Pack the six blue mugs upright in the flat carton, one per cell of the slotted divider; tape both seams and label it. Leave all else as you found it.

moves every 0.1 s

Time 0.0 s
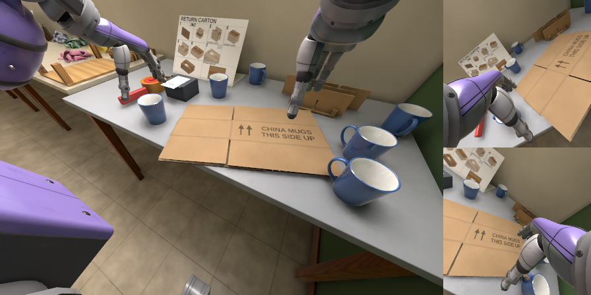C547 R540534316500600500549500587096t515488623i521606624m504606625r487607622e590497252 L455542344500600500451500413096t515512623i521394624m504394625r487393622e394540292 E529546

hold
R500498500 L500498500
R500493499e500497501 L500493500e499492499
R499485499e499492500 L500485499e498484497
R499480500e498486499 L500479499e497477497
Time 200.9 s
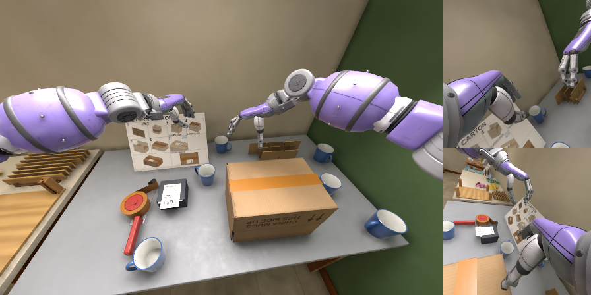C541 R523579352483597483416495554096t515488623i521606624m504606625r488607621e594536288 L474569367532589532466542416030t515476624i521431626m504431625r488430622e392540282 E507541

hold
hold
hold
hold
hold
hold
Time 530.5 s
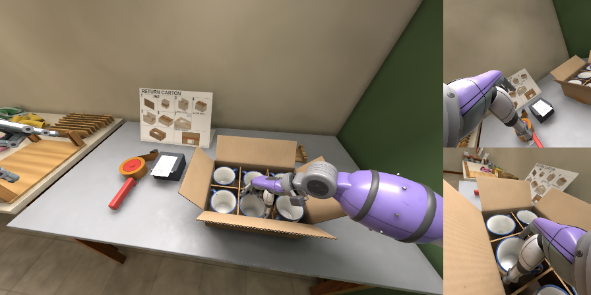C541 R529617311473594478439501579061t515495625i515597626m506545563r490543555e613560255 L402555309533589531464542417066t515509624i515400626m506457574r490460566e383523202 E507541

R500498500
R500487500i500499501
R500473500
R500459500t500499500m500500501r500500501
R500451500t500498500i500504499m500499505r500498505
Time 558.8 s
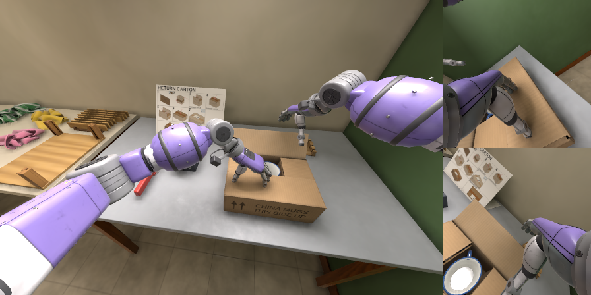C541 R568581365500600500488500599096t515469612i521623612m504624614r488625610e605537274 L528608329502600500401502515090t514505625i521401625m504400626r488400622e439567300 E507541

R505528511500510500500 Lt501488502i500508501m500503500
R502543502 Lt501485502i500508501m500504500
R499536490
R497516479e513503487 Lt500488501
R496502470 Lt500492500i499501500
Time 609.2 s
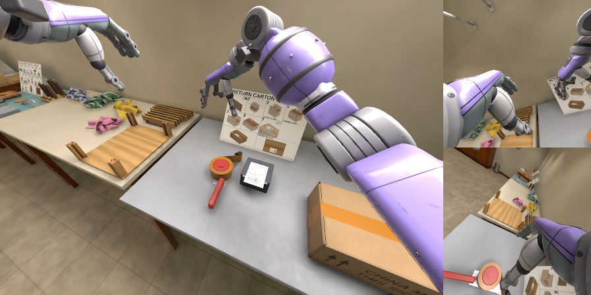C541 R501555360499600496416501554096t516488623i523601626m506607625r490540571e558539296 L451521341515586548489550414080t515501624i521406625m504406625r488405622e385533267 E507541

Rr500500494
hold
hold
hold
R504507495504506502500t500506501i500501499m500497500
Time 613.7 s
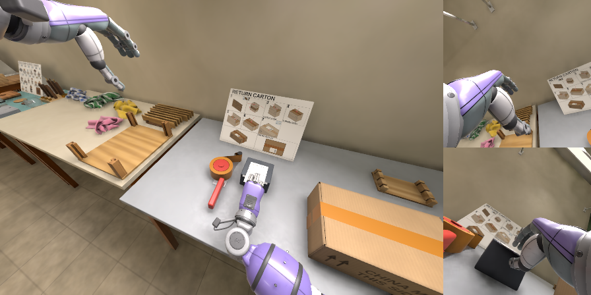C541 R534621336536553577522415548026t515526624i523567625m506567625r490540566e568607236 L451521341515586548489550414080t515501624i521406625m504406625r488405622e385533267 E507541

R501499503
hold
R500500500
Rt500503500i500498500m500497500
Rt500505500i500496500m500495500
Rm500495500
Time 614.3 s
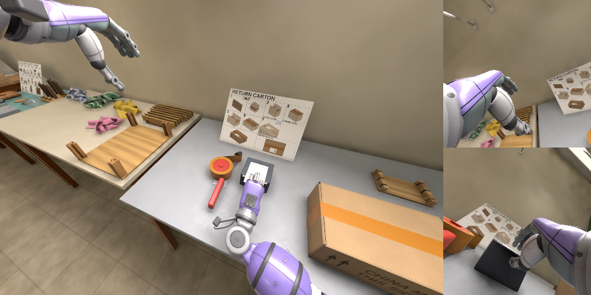C541 R534621336535553577522415548023t515528624i523566625m506566625r490540566e568606237 L451521341515586548489550414080t515501624i521406625m504406625r488405622e385533267 E507541

Rt500504500i500496500m500494500
Rt500504500i500496500m500495500
Ri500496500m500494500
Rt500504500i500496500m500494500
Rt500504500i500496500m500494500
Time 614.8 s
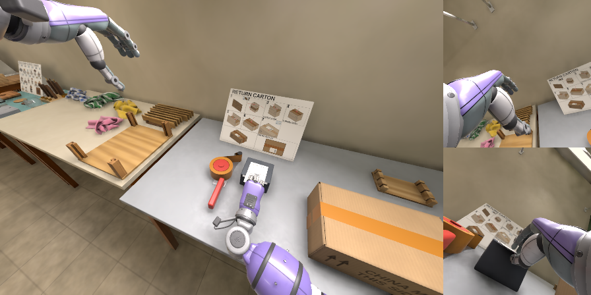C541 R534621336535553577522415548008t515534624i523559625m507557626r490540566e568606237 L451521341515586548489550414080t515501624i521406625m504406625r488405622e385533267 E507541

Rt500504500i500496500m500499499
Rt500504500i500495500
Rt500499500i500495500
Rt500501499i500499499m500498499
Rt500506498i499498499m499496499r500500498
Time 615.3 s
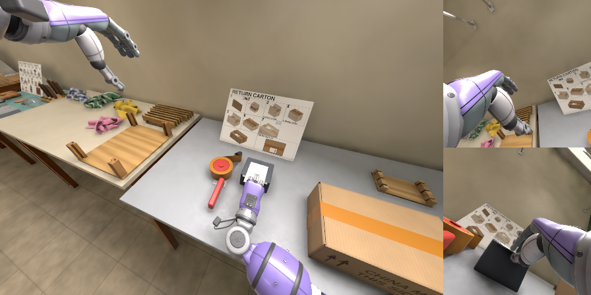C541 R534621336535553577522415548004t515537624i524555626m507556625r490540566e568606237 L451521341515586548489550414080t515501624i521406625m504406625r488405622e385533267 E507541

Rt501510497i499497498m499495498r500500497
Rt501509498r500500497
Rt501507498r500500497
Rm500494498r500500497
Rr500500497
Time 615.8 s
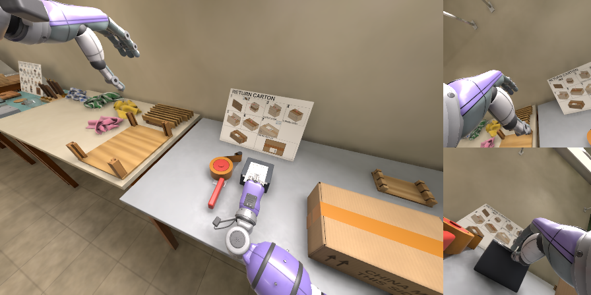C541 R534620336535553577522415548000t515540624i523555625m506556625r490540561e568606237 L451521341515586548489550414080t515501624i521406625m504406625r488405622e385533267 E507541

Rr500500497
Rm500495498r500501497
Rr500501497
hold
hold
Rt500505498r500501499
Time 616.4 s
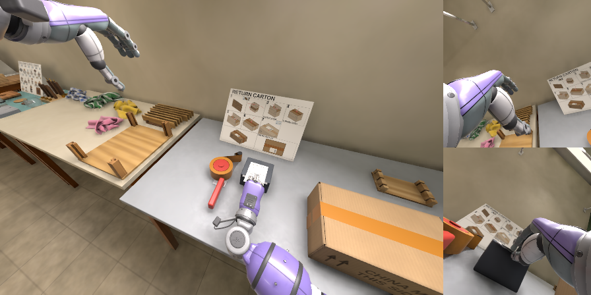C541 R534620336536553577522415548000t515540624i524555625m507556625r490541557e568606237 L451521341515586548489550414080t515501624i521406625m504406625r488405622e385533267 E507541

hold
hold
hold
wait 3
R498497496
R496491492
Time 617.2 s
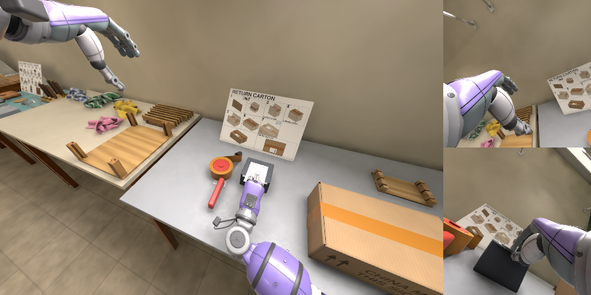C541 R534620335536553577522415548000t516541623i523555625m507555625r490542556e568606237 L451521341515586548489550414080t515501624i521406625m504406625r488405622e385533267 E507541

R494486488m499494498r500501499
R494481486
R496477489m500497498
R496474491
R496473492m500498499e502500500
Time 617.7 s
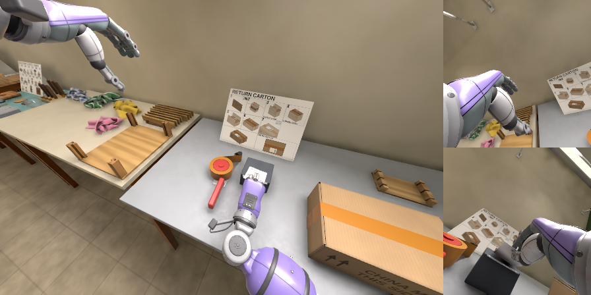C541 R531609329535553577522415548000t515541623i523554625m506552624r490543555e569607233 L451521341515586548489550414080t515501624i521406625m504406625r488405622e385533267 E507541

R496472491e502499502
R497466493
R497459495
R498454496
R499452497e493498514
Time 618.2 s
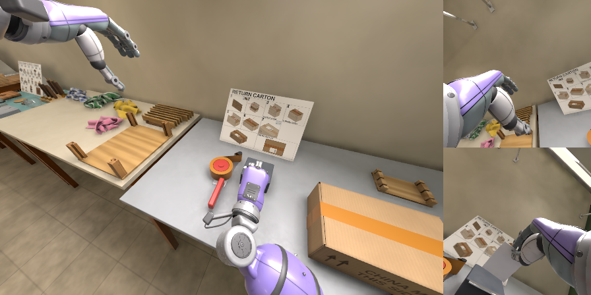C541 R530592326535553577522415549000t515541623i523554625m506553625r490543555e568607236 L451521341515586548489550414080t515501624i521406625m504406625r488405622e385533267 E507541

R499450497e491497519
R499450497e487497521
R498449497e483496524
R498453498
R499471499
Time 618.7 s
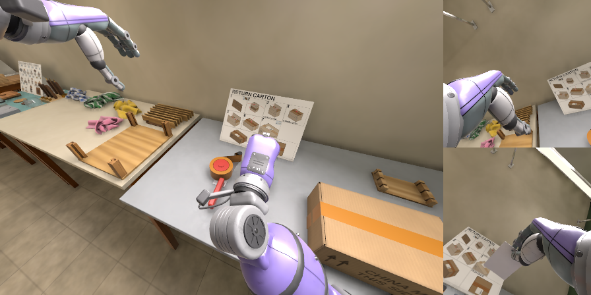C541 R529563324535553577522415548000t515541623i523554625m506553625r490543555e560605247 L451521341515586548489550414080t515501624i521406625m504406625r488405622e385533267 E507541

R500491499
hold
hold
R500500501 L500499500
R500494501501500500500e503494501 L500493499e502499502
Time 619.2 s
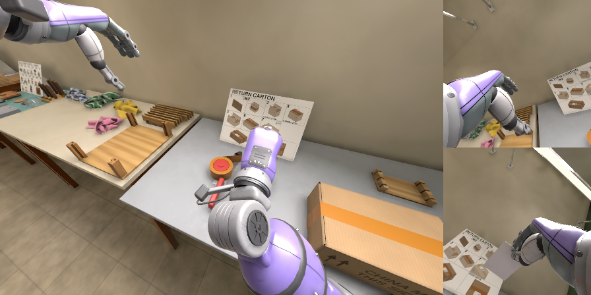C541 R529561324535553577522415548000t515541623i523554625m506553625r490543555e559604249 L451521341515586548489550414080t515501624i521406625m504406625r488405622e385533267 E507541

R500484500e504484501 L500483498501500500500e504495504
R500474499501500500500e503475500 L500474497e505489504
R500470499501500500500e502471499 L500471498501500500500e507485505
R500471499e503470498 L500471498501500500500e507483503
R500475499t499504499m500497498e504471496 L500474499e506483500
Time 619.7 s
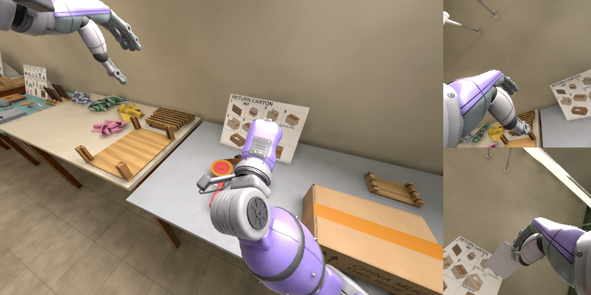C541 R530558329535551578522414546000t515541623i523554625m506553625r490543555e560602255 L452518345515585550489552415080t515501624i521406625m504406625r488405622e389538275 E507541

R500479500500500499500e505472494 L500478500e506484498
R500482500e505472493 L500482501e506486497
R500489501499500500500e506474491 L500490502499500500500e507489495
R500498501498500501500e506479490 L501499504498500500500e507495496
R500504501 L501505504e506501499
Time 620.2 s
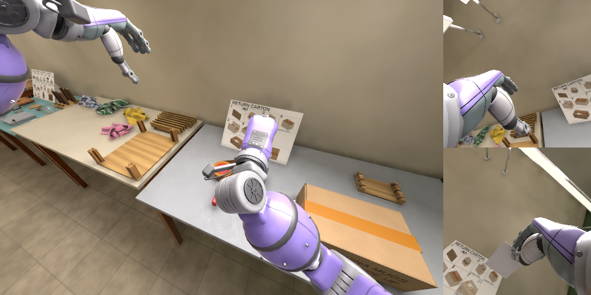C541 R531562339536552578522414547000t515541623i523554625m507552624r490543555e565600260 L453522356516586549489551415080t515501624i521406625m504406625r488405622e394544283 E507541

R500505501498500500500 L500505503
hold
hold
hold
B500499500
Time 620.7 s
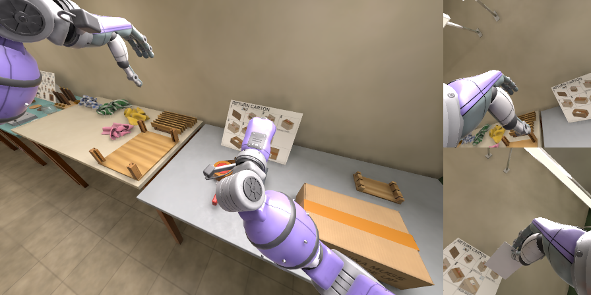C541 R531564340536553577522415548000t515541623i523554625m507552624r490543555e565600260 L453524357515586548489550414080t515501624i521406625m504406625r488405622e394545283 E507541

B499496500
B498491500
B496486500
B495482499
L502499499 B494478499
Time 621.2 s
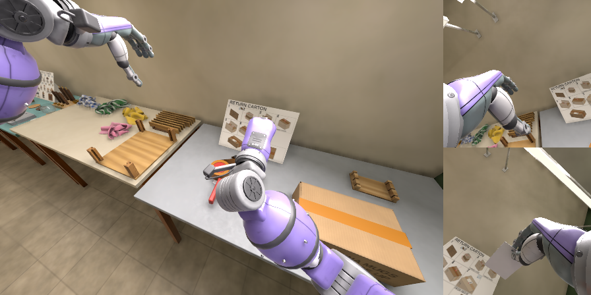C541 R531564340536553577522415548000t515541623i523554625m507552624r490543555e565600260 L453524357515586549489550414080t515501624i521406625m504406625r488405622e394545283 E508541

B493474499
B492470499
B492468499
B491466499
B490464499
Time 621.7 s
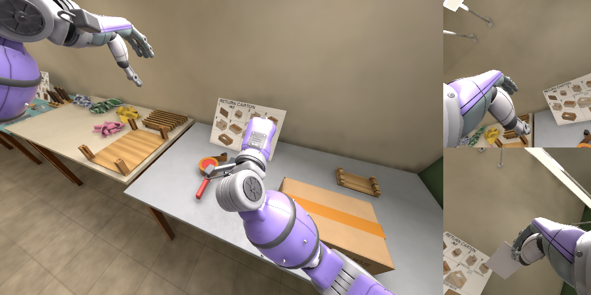C541 R531564340536553577522415548000t515541623i523554625m507552624r490543555e565600260 L453524357515586549489550414080t515501624i521406625m504406625r488405622e394545283 E507541

B490463499
B490461499
B490461499
B490463499
B490464499
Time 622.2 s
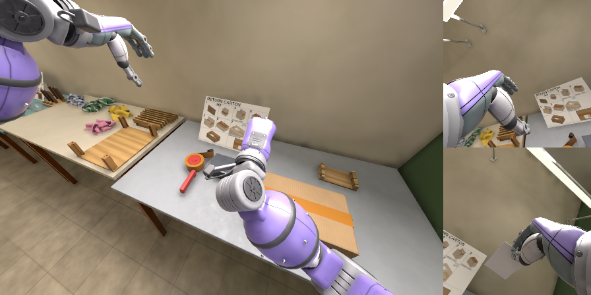C541 R531564340535553577522415548000t515541623i523554625m507552624r490543555e566600260 L453524357515586549489550414080t515501624i521406625m504406625r488405622e396545283 E507541

B491466499
B492468499
B492471499
B493474499
B494478499
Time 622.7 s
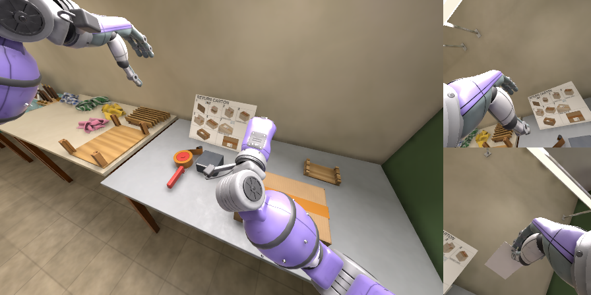C541 R531564340535553577522415548000t515541623i523554625m507552624r490543555e566600260 L453524357515586549489550414080t515501624i521406625m504406625r488405622e395545283 E507541

B495482499
B496486499
B498490500
B499495500
hold
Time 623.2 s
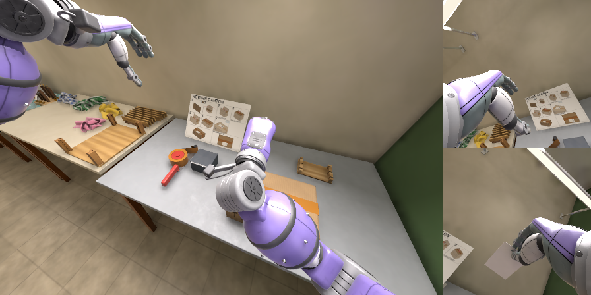C541 R531564340535553577522415548000t515541623i523554625m507552624r490543555e564600260 L453524357515586549489550414080t515501624i521406625m504406625r488405622e394545284 E507541

hold
hold
hold
R502501499500499500500 L503501499t500498500i500502500m500501500
R505503497500492500500 L512508496497500501500t500492500i500508500m500506500r500506500
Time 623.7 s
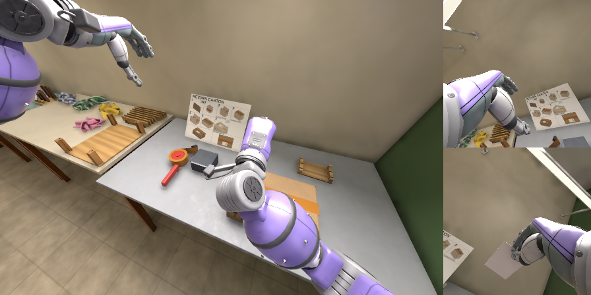C541 R531564340535553577522415548000t515541623i523554625m507552624r490543555e565600260 L453524357515586549489550414079t515500624i521406625m504406625r488405622e394545283 E507541

R509506494500485500500 L523517493495500502500t500487500i500513500m500512500r500511500
R512507492500481500500 L529520491494500502500t500487500i500513500m500512500r500512500
R512507491500480500500 L530520490494500502500t500488500i500513500m500512500r500512500
R511507492500481500500e553482475 L529519491494499502500t500490500i500510500m500511500r500512500
R510507492500481501500e554476475 L529521491494499502500t500493500i500505500m500505500r500505500
